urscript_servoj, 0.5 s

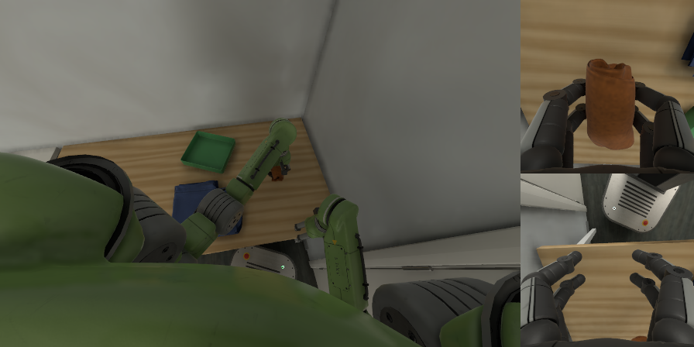R joints -19 -60 59 111 123 144 29, 259 -136 120, 0 0 -100, -39 92 0, 66, tips 19 -41 147, 18 41 147, -18 41 147, -18 -41 146. L joints -20 -13 73 43 47 -129 1, 485 45 114, 0 -1 -100, -42 91 -1, 24, tips 18 24 146, 18 -16 146, -18 -18 147, -18 18 146. Torso joints 742. Base. Camera 95 16 791, 46 12 -88, 26 -97 0
servoj([-0.3332, -1.0424, 1.0385, 1.9430, 2.1474, 2.5146, 0.5046]) # right
rq_move(121) # right
set_thumb([0.019, -0.041, 0.147]) # right
set_index([0.018, 0.041, 0.147]) # right
set_middle([-0.018, 0.041, 0.147]) # right
set_ring([-0.018, -0.041, 0.146]) # right
servoj([-0.3569, -0.2291, 1.2786, 0.7494, 0.8139, -2.2515, 0.0253]) # left
rq_move(207) # left
set_thumb([0.018, 0.024, 0.146]) # left
set_index([0.018, -0.016, 0.146]) # left
set_middle([-0.018, -0.018, 0.147]) # left
set_ring([-0.018, 0.018, 0.146]) # left
set_torso([0.742])
set_base([0.000, 0.000, 0.0000])

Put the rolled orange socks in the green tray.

servoj([-0.3336, -1.0568, 1.0649, 1.9402, 2.1316, 2.5343, 0.4895]) # right
rq_move(122) # right
set_thumb([0.018, -0.042, 0.146]) # right
set_ring([-0.018, -0.041, 0.147]) # right
servoj([-0.1210, -0.2218, 1.2668, 0.7927, 0.8613, -2.3325, -0.2677]) # left
rq_move(208) # left
set_index([0.018, -0.015, 0.146]) # left
set_middle([-0.018, -0.014, 0.146]) # left
set_ring([-0.018, 0.015, 0.146]) # left
set_torso([0.737])
